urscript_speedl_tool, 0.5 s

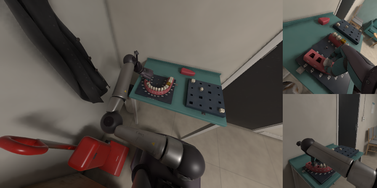R 50 550 521, 2 97 24, 100 0 -8, 13, tips 16 27 124, 15 66 125, 7 45 63, -10 43 56, -22 42 51. Base. Camera 1416, 0 83 56, 100 0 0

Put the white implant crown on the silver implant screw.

speedl(in_tool([-0.001, 0.002, 0.002, 0.00, 0.00, 0.00]), a=5)
rq_move(255)
set_thumb([0.000, 0.000, 0.000])
set_index([0.000, 0.000, 0.000])
set_middle([0.000, 0.000, 0.000])
set_ring([0.000, 0.000, 0.000])
set_little([0.000, 0.000, 0.000])
set_base([0.000, 0.000, 0.000])
